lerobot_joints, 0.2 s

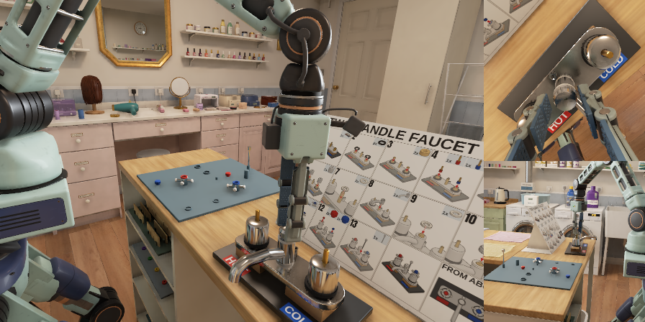R joints 41 33 -9 89 6 58 -24, 393 -400 126, 0 -1 -100, -47 -88 0, 39. Torso joints 325. Base. Camera 90 -685 362, 55 77 -31, 82 -57 3
{"j1.pos": 41.2, "j2.pos": 33.3, "j3.pos": -9.2, "j4.pos": 89.1, "j5.pos": 5.7, "j6.pos": 57.9, "j7.pos": -24.1, "grip.pos": 28, "t1.pos": 324.9, "forward.pos": 0.0, "left.pos": 0.0, "turn_left.pos": 0.0}

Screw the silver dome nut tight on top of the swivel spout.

{"j1.pos": 45.4, "j2.pos": 33.0, "j3.pos": -3.3, "j4.pos": 89.2, "j5.pos": 2.0, "j6.pos": 57.6, "j7.pos": -47.4, "grip.pos": 28, "t1.pos": 324.9, "forward.pos": 0.0, "left.pos": -0.1, "turn_left.pos": 0.0}
